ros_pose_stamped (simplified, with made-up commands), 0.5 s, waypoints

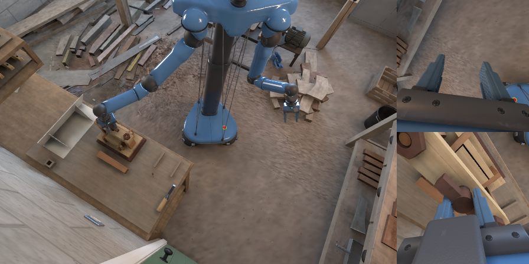R 412 -745 1074, -1 0 -100, -44 90 0, 36. L 419 420 1118, 49 24 -84, -16 -92 -35, 60. Base. Camera 1047 -296 2443, -39 7 -92, 6 100 5
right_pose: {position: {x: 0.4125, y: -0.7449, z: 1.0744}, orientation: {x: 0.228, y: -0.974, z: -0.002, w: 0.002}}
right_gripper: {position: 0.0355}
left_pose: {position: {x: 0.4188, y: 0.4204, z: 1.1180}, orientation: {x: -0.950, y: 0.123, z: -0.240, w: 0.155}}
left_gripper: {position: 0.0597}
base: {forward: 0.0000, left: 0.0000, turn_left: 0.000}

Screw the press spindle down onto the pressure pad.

right_pose: {position: {x: 0.4125, y: -0.7451, z: 1.0741}, orientation: {x: 0.202, y: -0.979, z: -0.002, w: 0.002}}
right_gripper: {position: 0.0485}
left_pose: {position: {x: 0.4193, y: 0.4203, z: 1.1179}, orientation: {x: -0.951, y: 0.123, z: -0.240, w: 0.155}}
